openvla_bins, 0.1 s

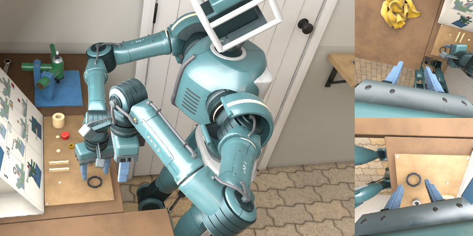R -248 165 1296, -15 75 65, -87 20 -44, 56. L -132 112 998, -16 75 64, -23 -66 71, 56. Base. Camera 1040, 16 -75 -64

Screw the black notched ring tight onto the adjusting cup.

128 129 128 128 128 128 130 128 128 128 128 128 128 129 128 128 128
